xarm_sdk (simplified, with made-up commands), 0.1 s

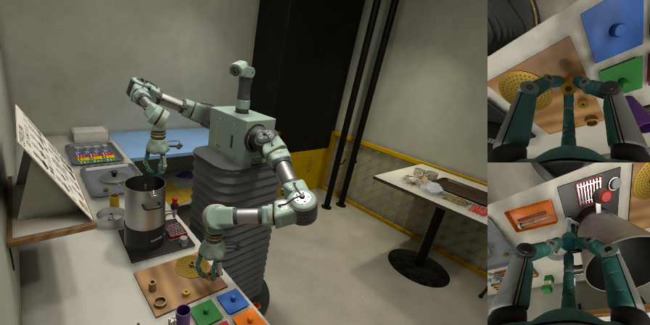R 392 -77 1043, 0 -1 -100, 77 63 -1, 22, tips 0 -19 147, 16 10 147, -16 9 146. L 393 364 821, 0 0 -100, -1 100 0, 19, tips 0 16 146, 15 -9 146, -16 -10 146. Base. Camera 909 1035 1573, -63 -69 -35, -77 63 12
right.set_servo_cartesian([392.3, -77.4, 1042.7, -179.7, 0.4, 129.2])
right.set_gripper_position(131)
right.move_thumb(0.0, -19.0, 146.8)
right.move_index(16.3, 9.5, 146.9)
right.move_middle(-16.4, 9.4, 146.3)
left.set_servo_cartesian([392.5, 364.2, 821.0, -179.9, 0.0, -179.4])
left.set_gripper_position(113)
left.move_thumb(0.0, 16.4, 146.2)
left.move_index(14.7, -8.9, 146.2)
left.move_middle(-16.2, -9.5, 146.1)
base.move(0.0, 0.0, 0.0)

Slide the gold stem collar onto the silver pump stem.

right.set_servo_cartesian([391.4, -77.1, 1037.0, -179.7, 0.4, 129.1])
right.set_gripper_position(132)
right.move_thumb(0.0, -19.0, 146.4)
right.move_index(16.5, 9.8, 146.1)
right.move_middle(-16.8, 9.5, 146.4)
left.set_servo_cartesian([392.4, 364.2, 821.2, -179.9, 0.0, -179.4])
left.set_gripper_position(23)
left.move_thumb(-1.0, 6.3, 141.0)
left.move_index(0.9, -3.2, 139.2)
left.move_middle(0.8, 0.5, 136.2)
base.move(0.0, -0.1, 0.0)
